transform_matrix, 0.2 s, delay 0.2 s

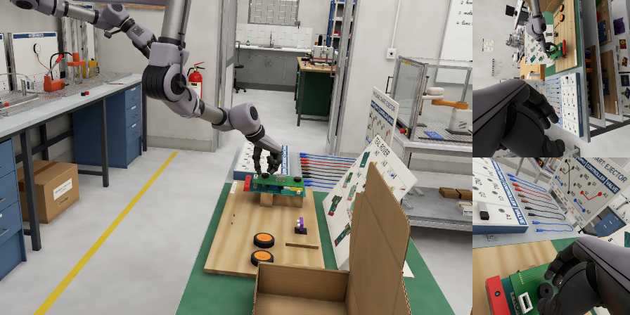R 324 -317 122, -1 0 -100, 91 -41 -1, 28, tips 15 25 124, 22 68 125, 5 68 125, -11 40 66, -27 38 60. L 399 310 431, 64 0 -76, 14 98 11, 24, tips 15 -27 124, 22 -66 125, 5 -67 125, -11 -40 66, -27 -38 59. Base. Camera -817 -988 597, 78 54 -31, 58 -81 6
right matrix: 0.412 0.911 -0.013 0.324 0.911 -0.412 -0.005 -0.317 -0.009 -0.010 -1.000 0.122; gripper: 0.028; thumb: 0.015 0.025 0.124; index: 0.022 0.068 0.125; middle: 0.005 0.068 0.125; ring: -0.011 0.040 0.066; little: -0.027 0.038 0.060
left matrix: -0.752 0.136 0.645 0.399 0.176 0.984 -0.003 0.310 -0.635 0.111 -0.764 0.431; gripper: 0.024; thumb: 0.015 -0.027 0.124; index: 0.022 -0.066 0.125; middle: 0.005 -0.067 0.125; ring: -0.011 -0.040 0.066; little: -0.027 -0.038 0.059
base: 0.000 0.000 0.000

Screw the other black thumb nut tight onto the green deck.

right matrix: -0.319 0.948 -0.006 0.324 0.948 0.319 -0.003 -0.318 -0.001 -0.007 -1.000 0.123; thumb: 0.015 0.026 0.124; middle: 0.005 0.067 0.125; ring: -0.012 0.041 0.065
left matrix: -0.752 0.135 0.645 0.399 0.176 0.984 -0.002 0.310 -0.636 0.112 -0.764 0.431; gripper: 0.025; index: 0.022 -0.067 0.125; little: -0.027 -0.037 0.059
